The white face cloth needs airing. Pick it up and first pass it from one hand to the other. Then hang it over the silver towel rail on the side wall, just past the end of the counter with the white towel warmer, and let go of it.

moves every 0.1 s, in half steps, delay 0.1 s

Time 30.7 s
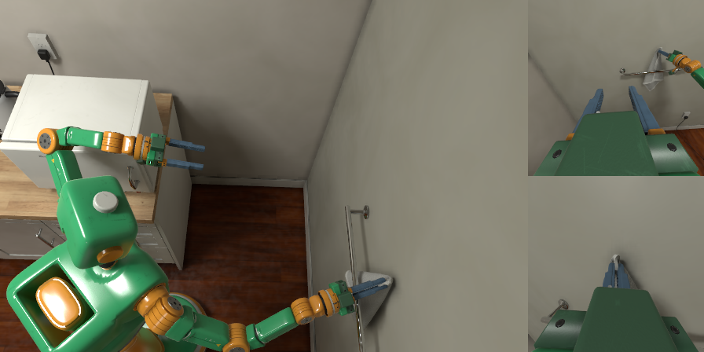C561 R605753312594491532533534412003e505777275 L478727388596526501501500400048e373729397

R430562501e436570525
R418550501500500504500e427564526
R418554501e421556523
R426562500499500502500e421546516
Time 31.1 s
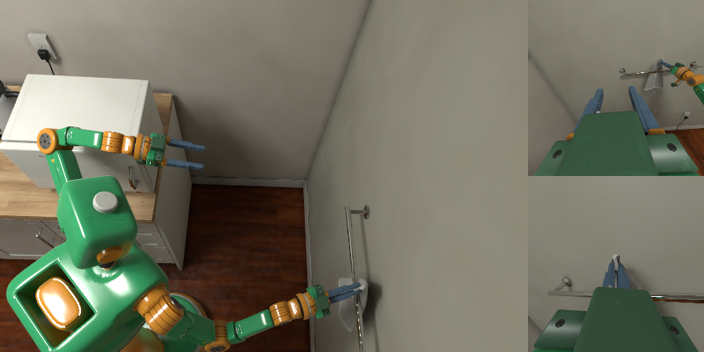C561 R590766312595495532531534411003e491791279 L478727388596526501501500400048e373729397

R436572502498500503500
R445580503500500504500
R460582505500500504500
R475580504499500506500
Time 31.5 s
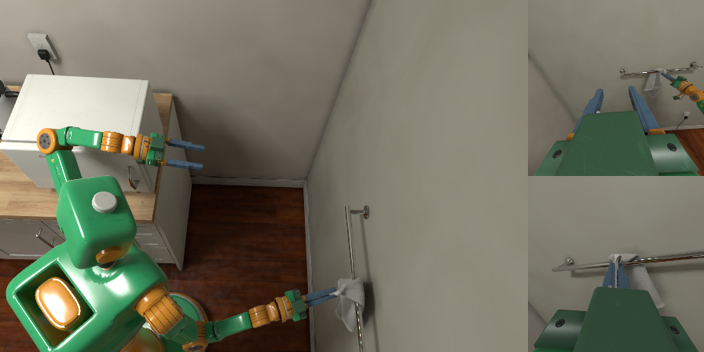C561 R578783311595497531530534411003e475799280 L478727388596526501501500400048e373729397

R490578501498498508500
R504576500497498510500
R512574500496500511500
R516574500498500511500
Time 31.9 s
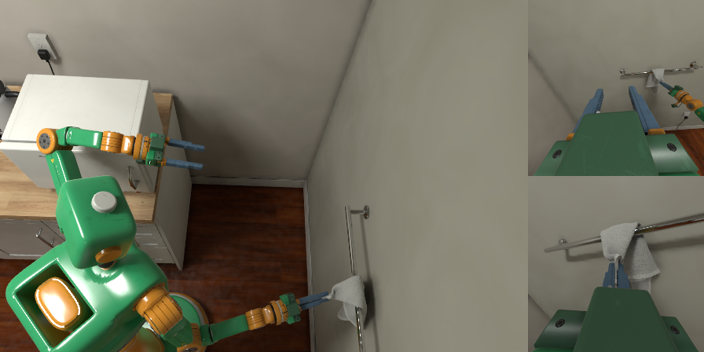C561 R577799312595502532529534411003e471800278 L478727389596526501501500400048e373729397

R516568500498500511500
R513560498497500510500
R507544500
R504528498498502503500
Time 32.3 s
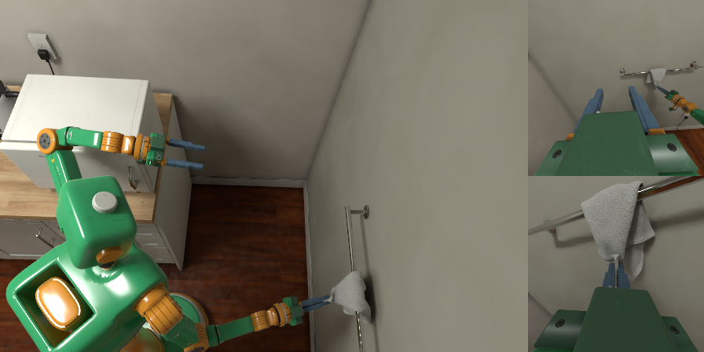C561 R581811312594508532527534410003e475799278 L478727389596526501501500400048e373729397

R501512498
hold
hold
hold
